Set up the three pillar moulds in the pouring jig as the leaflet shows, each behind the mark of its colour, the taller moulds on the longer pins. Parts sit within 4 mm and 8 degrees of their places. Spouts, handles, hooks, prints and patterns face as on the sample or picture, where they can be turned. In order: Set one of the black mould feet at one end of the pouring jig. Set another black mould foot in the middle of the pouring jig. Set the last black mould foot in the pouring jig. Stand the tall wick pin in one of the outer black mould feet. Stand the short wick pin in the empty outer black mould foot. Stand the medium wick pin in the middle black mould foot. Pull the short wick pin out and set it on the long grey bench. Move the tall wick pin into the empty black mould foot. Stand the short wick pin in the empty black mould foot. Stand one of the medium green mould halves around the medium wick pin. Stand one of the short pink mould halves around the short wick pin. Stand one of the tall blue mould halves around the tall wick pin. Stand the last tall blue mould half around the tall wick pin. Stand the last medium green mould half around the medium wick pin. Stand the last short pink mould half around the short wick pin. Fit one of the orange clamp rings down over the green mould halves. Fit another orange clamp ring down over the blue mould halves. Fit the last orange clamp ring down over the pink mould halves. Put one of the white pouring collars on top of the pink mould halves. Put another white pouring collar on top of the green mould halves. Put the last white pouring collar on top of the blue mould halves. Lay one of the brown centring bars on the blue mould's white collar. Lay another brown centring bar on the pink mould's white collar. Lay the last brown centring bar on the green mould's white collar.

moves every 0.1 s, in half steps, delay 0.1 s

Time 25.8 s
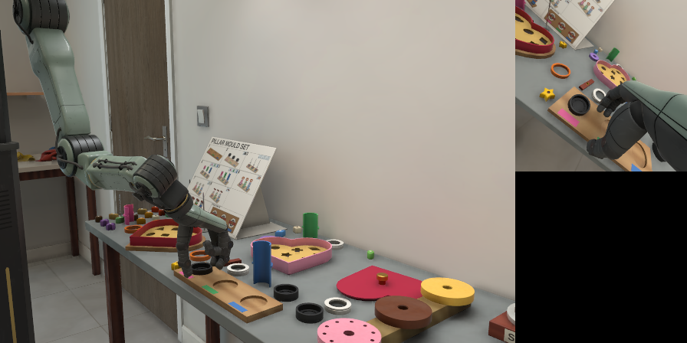C510 R468601511500600501577500564062t519516648i531597650m508597650r487549580e388542550

R533500450498536500500
R544498458498536500500
R554496468498534500500
R560494478498534500500
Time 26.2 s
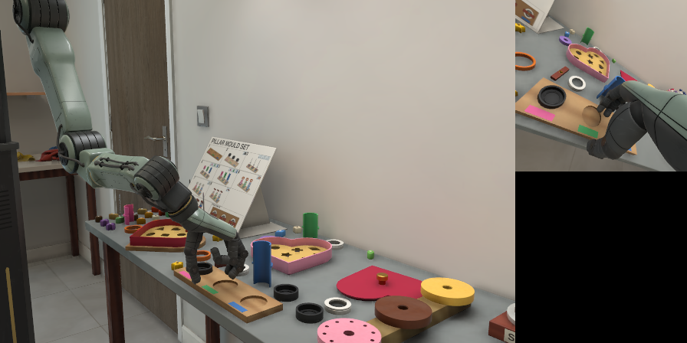C510 R476601501500600501591500541062t519516648i531597650m508597650r487549580e391539546

R562494489498536500500
R564492495498536500500
R565492501498534498500
R565492503498534498500
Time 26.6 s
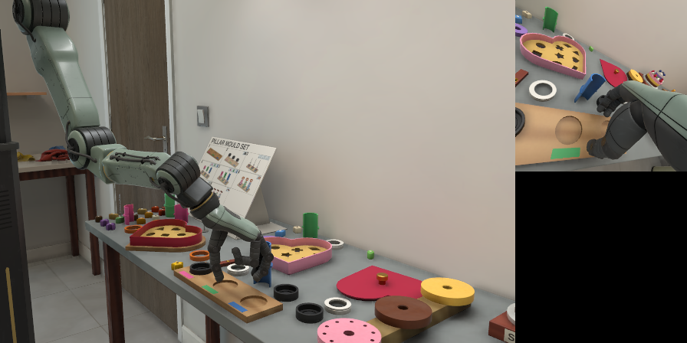C510 R490600498499600500599501514062t519516648i531597650m508597650r487549580e397536545

R564492505498536500500
R564490505498536500500
R564492505498534498500
R562492505498532498500
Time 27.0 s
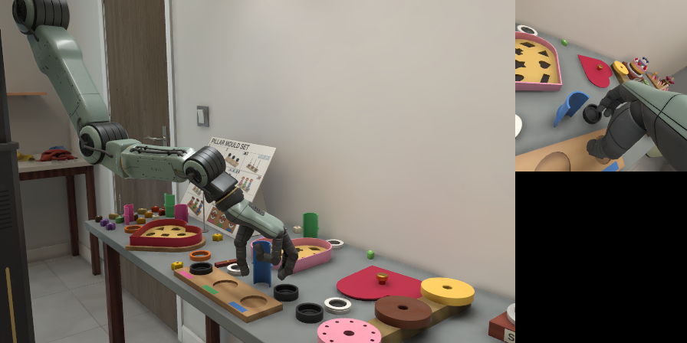C510 R504598499499600500599501487062t519516648i531597650m508597650r487549580e403534547

R552498507500528500500
R540504506498524500500
R523516505498516500500
R512522502498508498500
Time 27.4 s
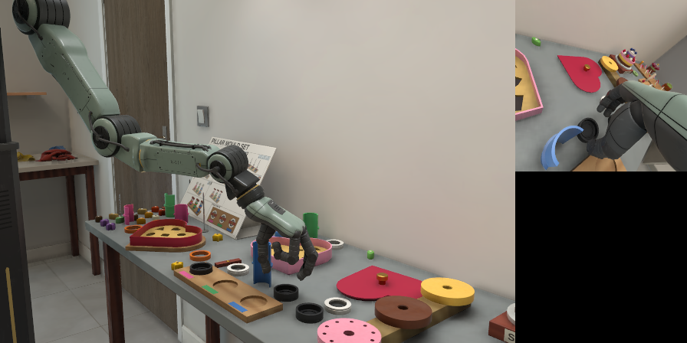C510 R515598499499600500594501467062t519516648i531597650m508597650r487549580e411529549

R504516501500504498500
R500504500
hold
hold
R498516502498500500500
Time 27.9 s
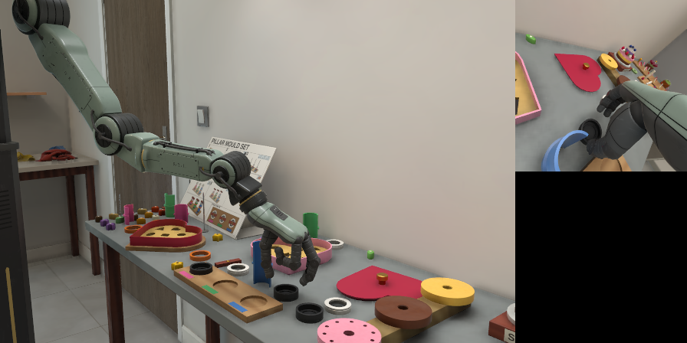C510 R515601500500600501593500464062t519516648i531597650m508597650r487549580e413528549

R498532502
R498534502
R500524500
R500514500
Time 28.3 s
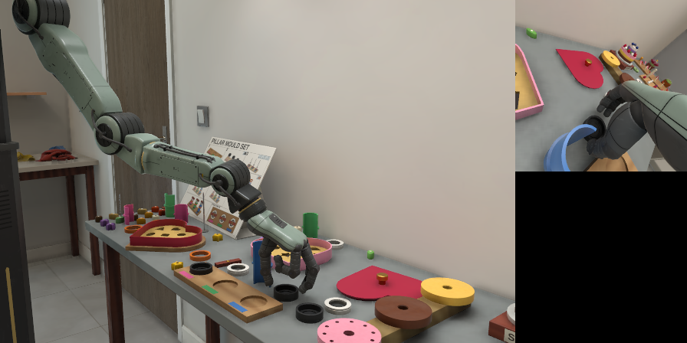C510 R515607500500600500593500464062t519516648i531597650m508597650r487549580e413528549

hold
hold
hold
R498500500t500504500i500497500m500496500
Rt500505500i500493500m500493500
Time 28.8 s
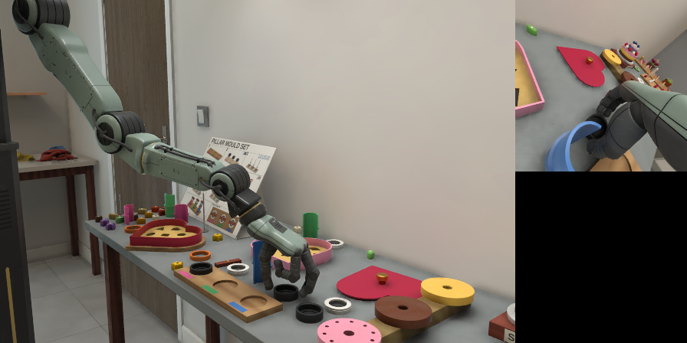C510 R515608500500600500593500464062t519516648i531597650m508597650r487549580e414527548

Rt500505500i500490500m500490500
Rt500504500i500495500m500495500
Rt500499500i500501500m500499500
Rt500504500i500500499r500500499
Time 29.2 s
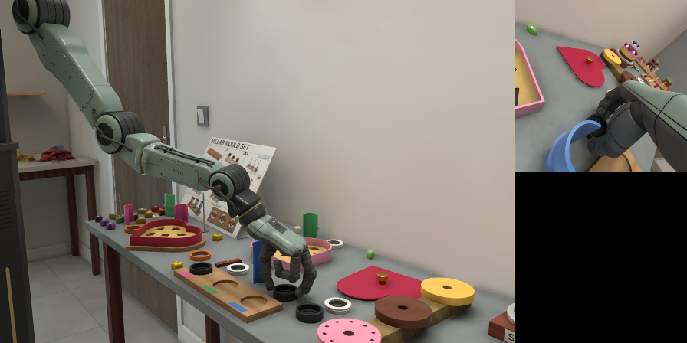C510 R515608500500600500593500464052t519519649i531591650m508590650r487549580e414527548

Rt501508499i500497499m500498499r500500497
Rt501511499i500495500m500496499r500500496
hold
Rt500510499i499494500m500494499r500500497
Rr500500497
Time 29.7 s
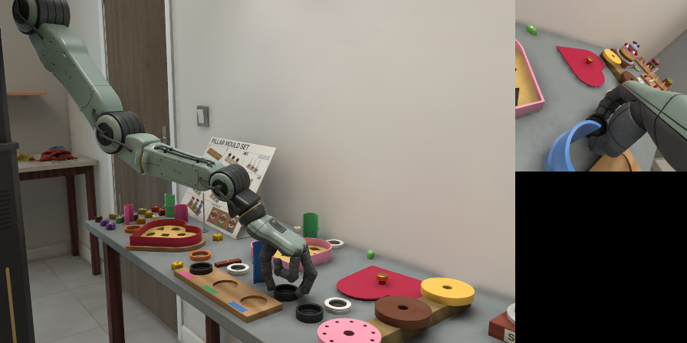C510 R515608500500600500593500464049t520522649i531590650m508590650r487549576e414527548

Ri499494499r500500497
Rr500501497
R500492500r500501497
R500476500
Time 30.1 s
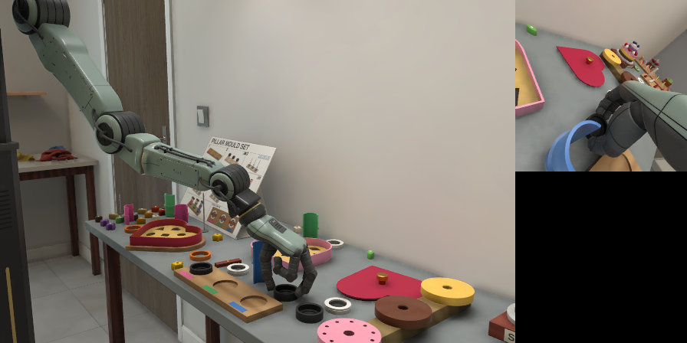C510 R515608500500600500593500464049t519521649i531589650m508589650r487549572e414527548

R494464501r500501497
R482462498
R462468496500500502500
R436476495t501511498r500501498
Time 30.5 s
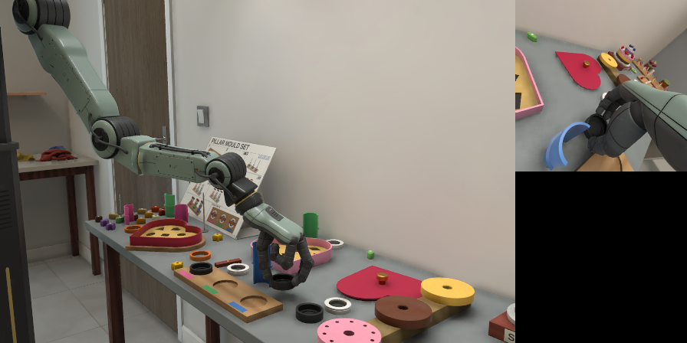C510 R512601499500600500593500464049t519521649i531589650m508589650r487550569e410530550

R416482499
R408488509
R412494522
R423500535
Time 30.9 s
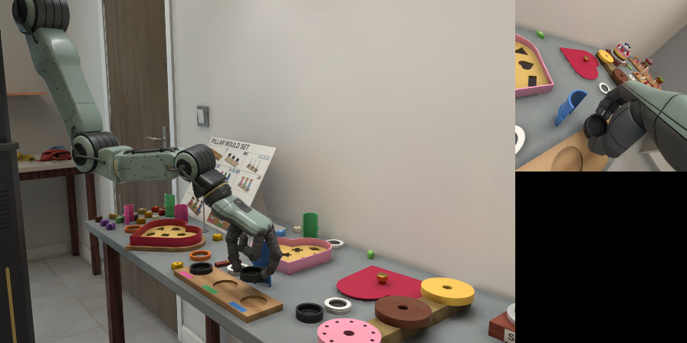C510 R494597500500600499593500464049t519521648i531589650m508589650r487551567e396540555

R441504539
R458510534
R473520523
R487528512
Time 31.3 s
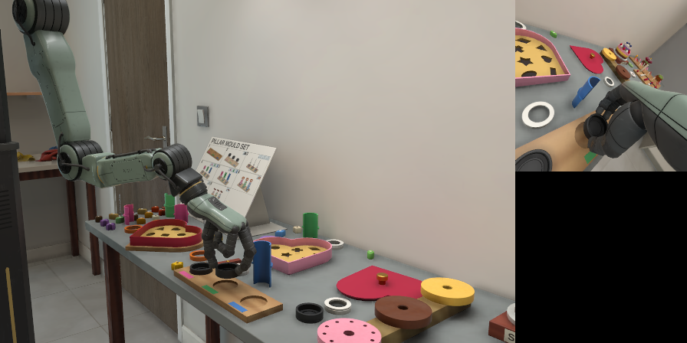C510 R482598507500600499593500464049t519521648i531589650m508589650r487551567e383547564

R495524505
hold
hold
hold
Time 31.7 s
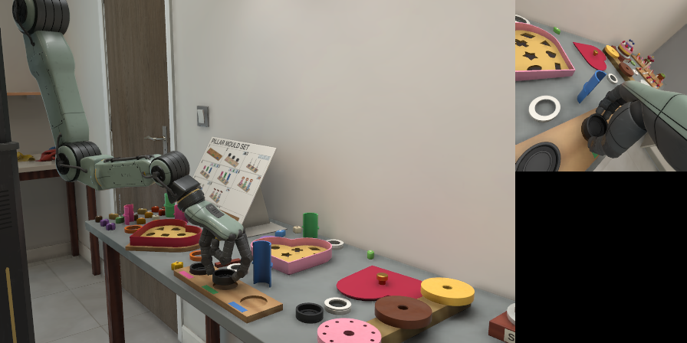C510 R480602508499600500593500464049t519521648i531589650m508589650r487551567e381548565

hold
R500508498500500498500
R500518498503500496500
R500520500
R500516500
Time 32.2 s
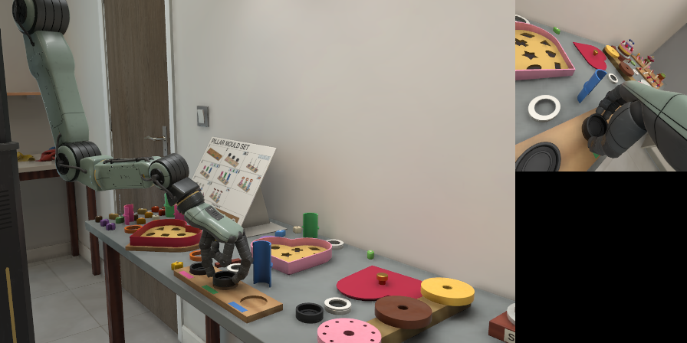C510 R480604508501600501593500464049t519521648i531589650m508589650r487551567e381548565

R500508500
hold
hold
Rt500505500i500497500m500497500
Rt500499500i500499500m500499500
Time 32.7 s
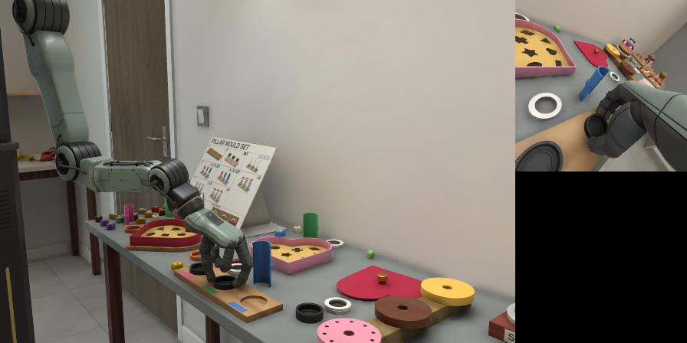C510 R481606508501600501593499464049t519521648i531589650m508589650r487551567e381548565

Ri500501500m500501500
hold
Rt500500499i500502500m500502500
Rt500499500
Rt500496500i500504500m500504500
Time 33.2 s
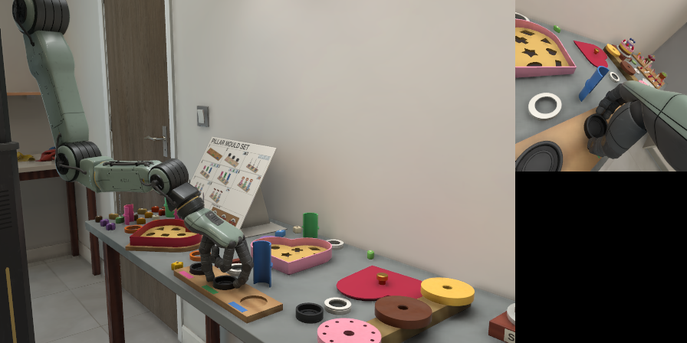C510 R481606508501600501593499464053t519519648i531591650m508591650r487551567e381548565

Ri500503500m500503500
Rt500499500m500503500r500498505
Rt500501500r500499506
Rr500499506
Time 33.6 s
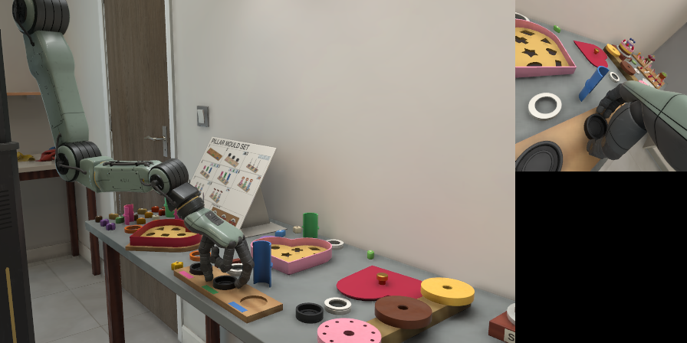C510 R481606508501600501593499464059t519516648i531594650m508594650r487550570e381548565

Rr500499507
Rr500499506
Rr500499505
hold
